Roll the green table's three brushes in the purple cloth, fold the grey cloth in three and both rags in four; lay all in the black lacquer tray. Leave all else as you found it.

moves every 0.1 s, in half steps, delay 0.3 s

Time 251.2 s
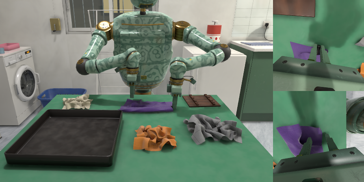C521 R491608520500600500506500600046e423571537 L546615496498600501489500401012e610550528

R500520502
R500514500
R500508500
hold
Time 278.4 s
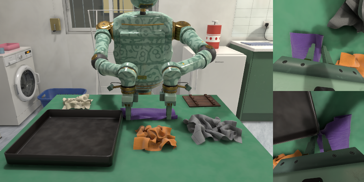C521 R487614467500600500506500600024e447561527 L535615468500600500493500400024e586550517

R499484484498500500500 L499484484
R502478487 L500480486
R504470497 L501472494
R503464508 L502464500
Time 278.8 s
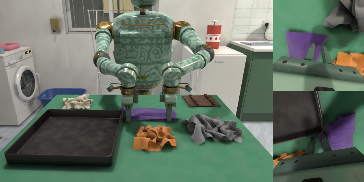C521 R487614463500600501506499600024e450559526 L534614465500600501494501400024e584550516

R503456516 L503456504
R506454521 L501452508
R505458519 L503456508
R505468515 L503468506
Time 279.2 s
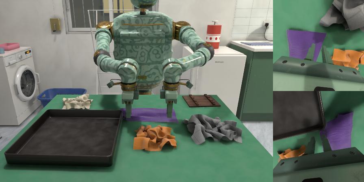C521 R488608462500600500506500600024e450556525 L534609463500600500493500400024e584547515

R504482510 L500482502
hold
hold
hold
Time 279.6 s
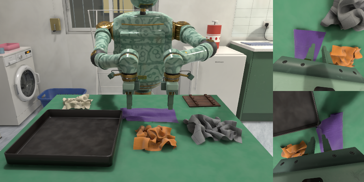C521 R489599466500600499506501600024e447556525 L535600464500600500493500400024e586542515

R512498508500500500512 L510490508
R523496516500500500523 L521482517
R533496525 L532476521
R539496528500500500512 L535472524
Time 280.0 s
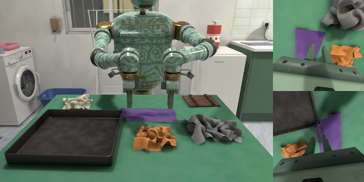C521 R489598467500600500506500600024e447556524 L535599464500600500493500400024e586542515

R542498529 L537468528
R542498529500500500511 L542468529
R538498530 L542468531
R533498527500500500506 L541470535500500500505
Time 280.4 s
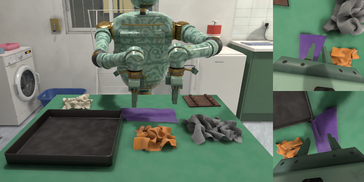C521 R496598471500600500506500600059e449557525 L541594468500600500493500400024e594539517

R527502524 L541472539498500500500
R524504522502498500505 L544470545496500501506
R520508521e512514508 L545470551490500500500
R518510521500498500506 L546472555486500500505
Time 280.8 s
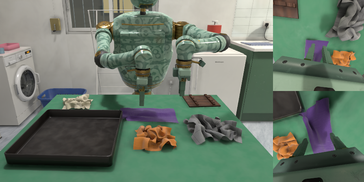C521 R504598477500600499506501600076e452558525 L550587475500600499493499400029e605535522

R516514520 L544472555486500500500
R515516518500498500505 L539474550488500500506
R510518512500498500500 L529482538490500500500
R505518507 L519488525494500501500
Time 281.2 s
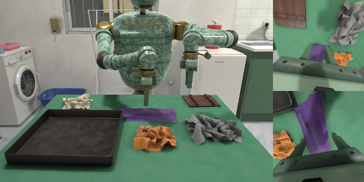C521 R509599481500600500505500600087e454560527 L560581486499600491493491401040e619532531

R503520504 L508494513498500500500
R500524502
R500528502
R500530502
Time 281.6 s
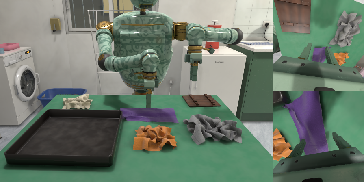C521 R511604484500600500504500600092e455563528 L567577494499599483494483402046e628530541

R498530500
R498528500
R500524502
R500518502
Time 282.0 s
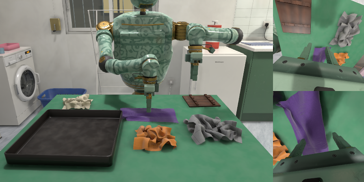C521 R512610484500600500504500600092e456565530 L567577495499599483494483402046e629530541

hold
hold
R500500500
hold
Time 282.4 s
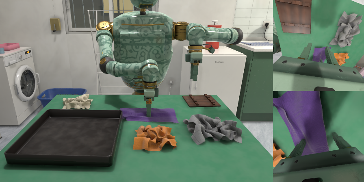C521 R512615484500600500504500600092e457568531 L567577495499599483494483402046e628530541

hold
R498498502500498500497
R499498504
R501500506500500500497
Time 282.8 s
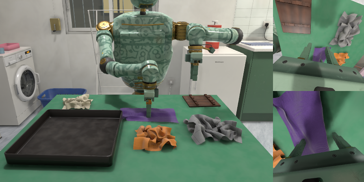C521 R511616484500600500504500600092e457568531 L567577495499599483494483402046e628530541

R501500506
R501498504500500500497
R499498504
R499498504500500500497
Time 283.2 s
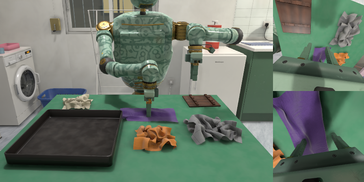C521 R512616485500600500504500600086e456568531 L567577495499599483494483402046e628530541

hold
R500500500500500500497
hold
R500498502500500500497
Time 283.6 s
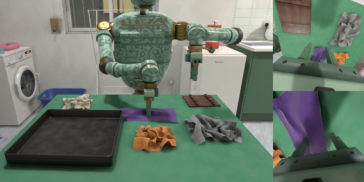C521 R511615486500600500504500600080e456568531 L567577495499599483494483402046e628530541

hold
R500500502500500500497
hold
R500500502500500500497
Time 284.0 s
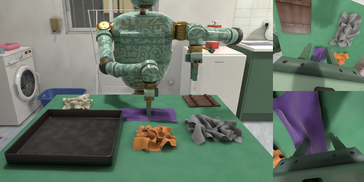C521 R512615486500600500504500600074e456568531 L567577495499599483494483402046e628530541

hold
R498498502500500500497
hold
R500500500500500500497
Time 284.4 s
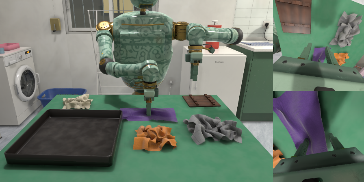C521 R512616486500600500504500600068e456568532 L567577495499599483494483402046e628530541

hold
R500498500500500500497
hold
R500500502500500500497
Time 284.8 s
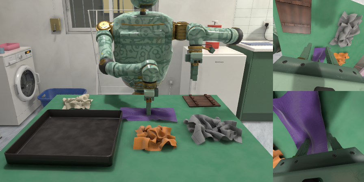C521 R511616486500600500504500600062e456569532 L567577495499599483494483402046e628530541

hold
R500500502500500500497
hold
R500500502500500500497
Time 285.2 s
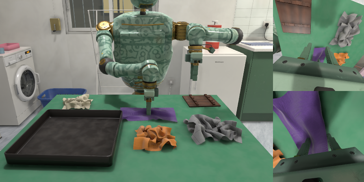C521 R512616486500600500504500600056e456568531 L567577495499599483494483402046e628530541

hold
R498500502500500500497
hold
hold
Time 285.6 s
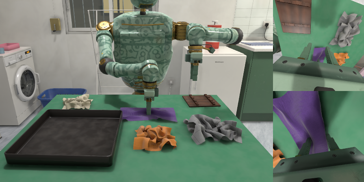C521 R512615486499600500504500600051e456568532 L567577495499599483494483402046e628530541

R500500502502500500497
R500498502
R500494500500500500497
R500494500
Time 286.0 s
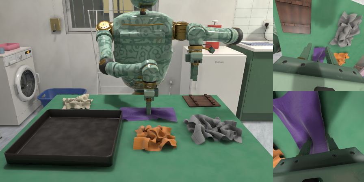C521 R511615486499600500504500600046e456569532 L567577495499599483494483402046e628530541

R500496500500500500497
hold
R500498502
hold
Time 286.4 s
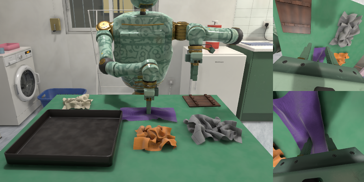C521 R511615486499600500504500600042e456568531 L567577495499599483494483402046e628530541

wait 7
R500500500
R500502500
R500504502
R498506502
R498506500
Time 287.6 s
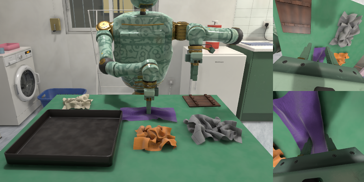C521 R512615486500600500504500600042e456568531 L567577495499599483494483402046e628530541

hold
R500504502
hold
hold
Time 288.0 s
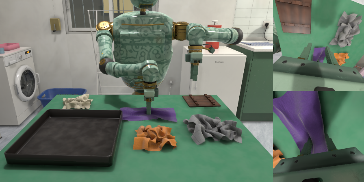C521 R512616486500600500504500600042e456569532 L567577495499599483494483402046e628530541

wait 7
R498500500498500500500
R498498500496500499500
R498494500496500499500
R500492500494500501500
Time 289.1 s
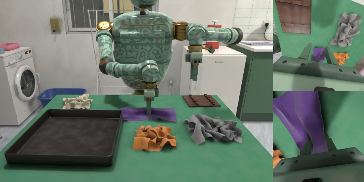C521 R512616486499600500504500600042e456569532 L567577495499599483494483402046e628530541

R500490500492500501500
R500488500492500499500
R500488500492500499500
R500488500492500501500
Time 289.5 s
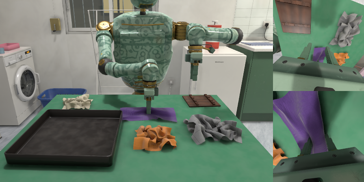C521 R512615486499600495504505600042e455569532 L567577495499599483494483402046e628530541

R500486500492500501500
R500486500490500500500
R500488500492500499500 L500500502
R500490502494500501500
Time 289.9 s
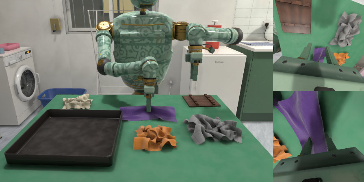C521 R512612486499599489504511599042e453570532 L567577495499599483494483402046e628530541

R500490500492500501500
R500490500492500499500
R498492500
R500494502498500500500
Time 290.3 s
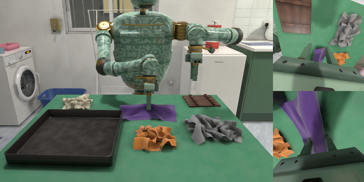C521 R512610486499599483504517598042e451570532 L567577495499599483494483402046e629530542

R500496502498500500500
hold
hold
hold
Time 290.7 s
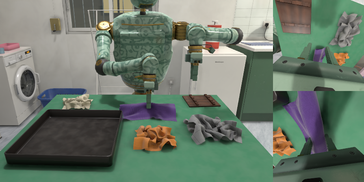C521 R512609485499598480504520598042e450570532 L567577495499599483494483402046e629530542

R498492498496500501500
R494482499492500501500
R489474498490500500500
R487470498488500500500
R489468498486500500500
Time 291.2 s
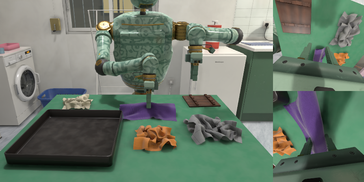C521 R511608485499598478504522598042e450570532 L567577495499599483494483402046e629530542

R487466498484500501500
R485464497484500501500e484500501
R483464495484500501500
R481466495484500501500
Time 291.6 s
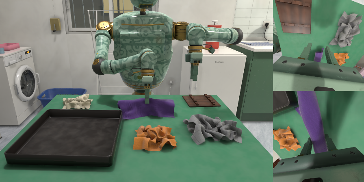C521 R509602485499595469504531595042e446569531 L567577495499599483494483402046e629530542

R481470495486500500500
R479474496486502500500
R477478494486502502500
R470484493488500502500
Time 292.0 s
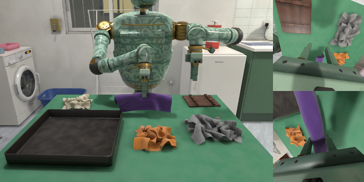C521 R505594484498591458504542590042e442569531 L567577495499599483494483402046e629530542

R464486490488500500500
R453488488488500500500
R445490485490500500500
R436490483490500502500
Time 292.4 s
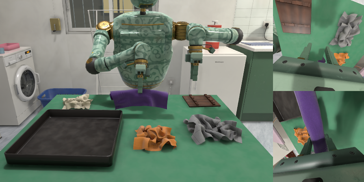C521 R500590482497586449504552586042e437568531 L567577495499599483494483402046e629530542

R432490482488500502500
R427490480488500500500
R425492479490502500500
R427494476492502501500
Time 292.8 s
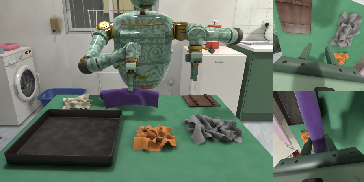C521 R488587479497581441504559581042e425568534 L567577495499599483494483402046e629530542

R430494474494500501500
R437496475496500499500
R441498474
R446500471498500500500
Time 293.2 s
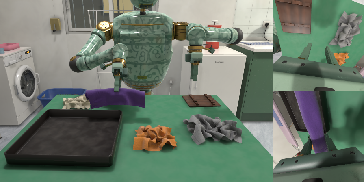C521 R472586474496576435504565576042e412567539 L567577495499599483494483402046e629530542

R452500468
R451504464
R450508460500502500500
R452510458
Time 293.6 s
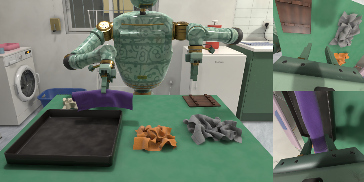C521 R459585468496574433504567574042e403565544 L567577495499599483494483402046e629530542

R454510455
R456510457
R460510458
R465510462
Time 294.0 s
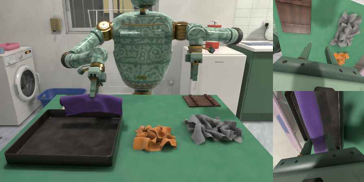C521 R448587459496575434504567574042e400563545 L567577495499599483494483402046e629530542

R469508465
R475506474
R480504481
R490502490
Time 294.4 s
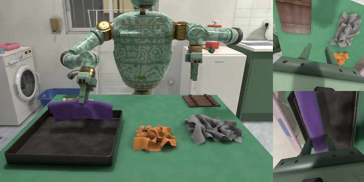C521 R438590449496575434504567574042e400561544 L567577495499599483494483402046e629530542

hold
hold
hold
hold
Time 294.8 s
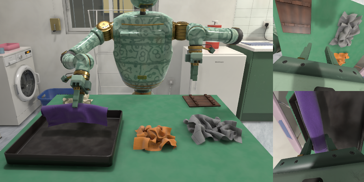C521 R434591444496574433504567574042e400561543 L567577495499599483494483402046e629530542

hold
B501500500
B502500500
B504500500
